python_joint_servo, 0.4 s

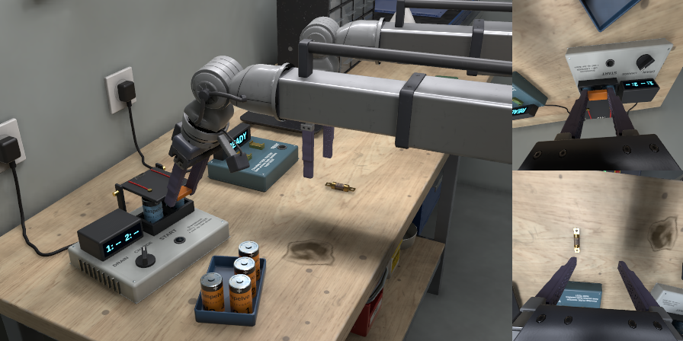R joints -10 109 122 0 -90 10, 672 -64 87, 0 0 -100, 0 100 0, 80. L joints 3 123 139 6 -65 -13, 814 182 111, 43 -7 -90, 17 99 0, 36. Torso joints 736. Camera 286 840 597, 44 -76 -47, -87 -49 -3
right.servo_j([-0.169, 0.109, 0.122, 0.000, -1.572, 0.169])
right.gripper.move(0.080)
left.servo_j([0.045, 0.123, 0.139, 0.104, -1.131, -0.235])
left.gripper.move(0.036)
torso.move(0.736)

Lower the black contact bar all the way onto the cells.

left.servo_j([0.046, 0.124, 0.139, 0.102, -1.138, -0.235])
left.gripper.move(0.051)
